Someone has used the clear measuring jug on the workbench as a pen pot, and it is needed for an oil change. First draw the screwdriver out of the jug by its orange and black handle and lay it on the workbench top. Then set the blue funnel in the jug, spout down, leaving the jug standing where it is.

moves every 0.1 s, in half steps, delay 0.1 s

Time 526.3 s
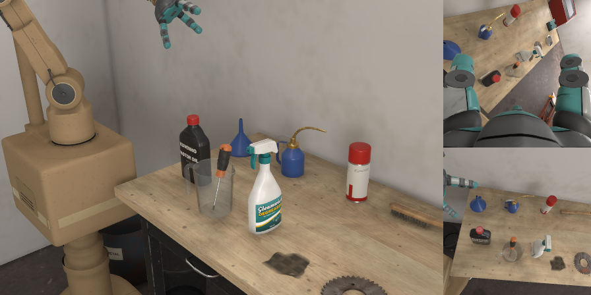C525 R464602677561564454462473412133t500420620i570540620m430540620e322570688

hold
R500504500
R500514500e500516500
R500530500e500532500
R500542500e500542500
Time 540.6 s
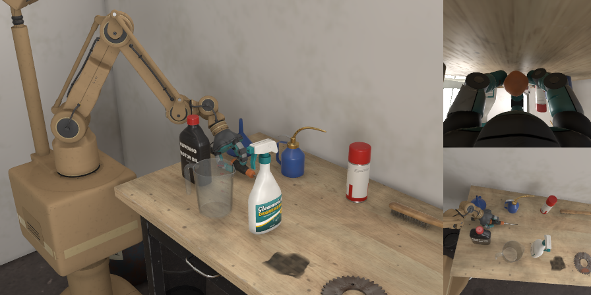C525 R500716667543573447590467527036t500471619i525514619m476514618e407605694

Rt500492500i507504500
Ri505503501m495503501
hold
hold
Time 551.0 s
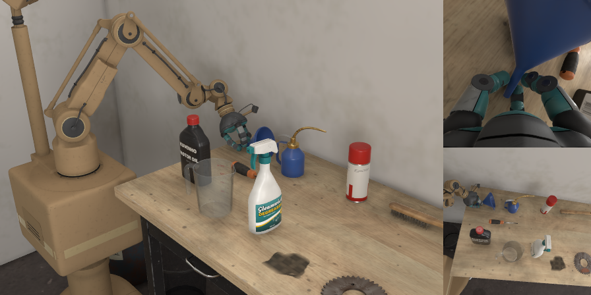C525 R505718710538576448434483426019t500475621i516509619m486508621e411611712

Rt500498499i503502500m496502499
Rt500494499i508505500m490506499
Rt500491499i512507501m489507500
Rt500494500i509505501m491505501
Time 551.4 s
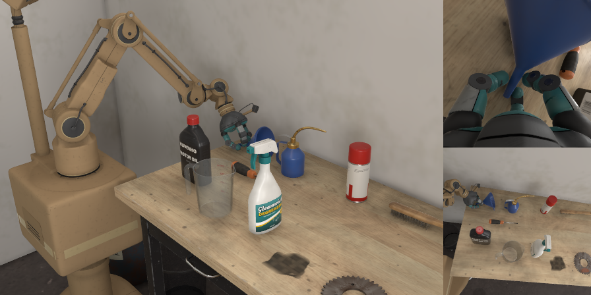C525 R505717710538577448434483427026t500473620i519511618m482511618e411610712

Rt500498500i505503501
Rt500501500i502501501
hold
hold
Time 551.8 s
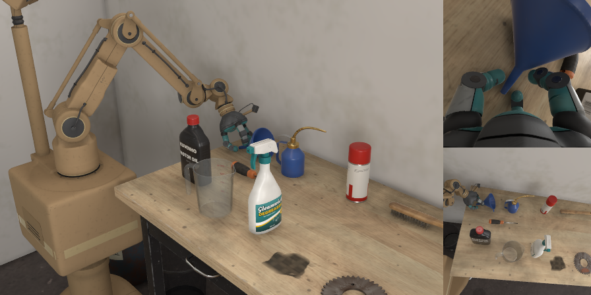C525 R505717710538577448434483427042t500467619i527515619m474515619e411610712

hold
hold
R497492503
R495484506
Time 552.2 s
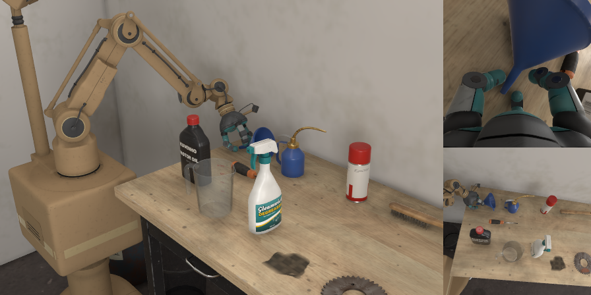C525 R505717710538577448434483427042t500468619i527516620m473516619e411610712

R491474508
R491466511500496500500t500501500i499499500m501500500
R490460512502490501500t500502499i497498498m502499499
R490458512502482501500t500501500i499499500m500500501
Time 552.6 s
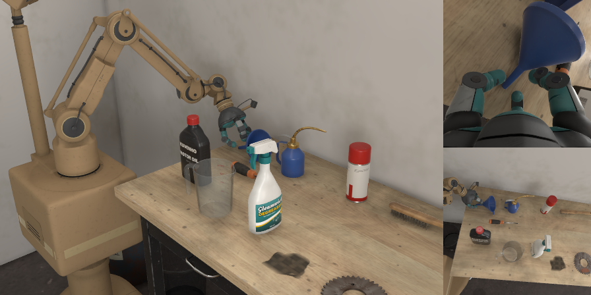C525 R504712712538577449435483426042t500469619i527516620m473516619e408608711

R492460507504470501500t500501499i497498499m502499499
R497462497506458502500t500504498i494497497m506497497
R501464486506448502500t500500501i501501501m500500501
R506466479506440505500m498501501
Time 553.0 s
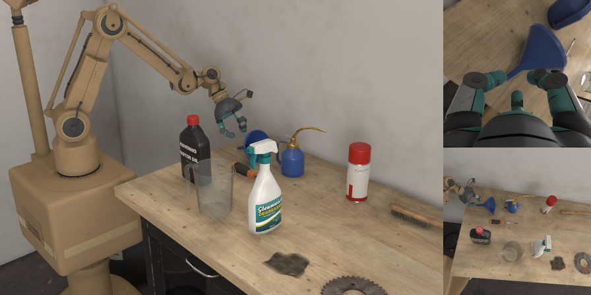C525 R503704713546579460452484414036t500471618i524514618m475514618e398601707

R510462472506436505500
R512458466506434505500
R513456462506434505500
R516456461506434505500
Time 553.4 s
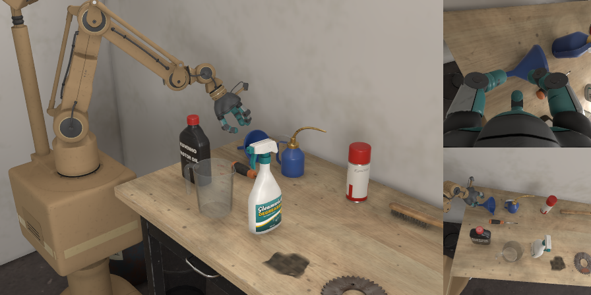C525 R504696708555582486495487401040t500470620i526515620m474515619e388596699

R519460461507434508500
R520466462505436509500
R524474463504436508500
R528484466504434508500
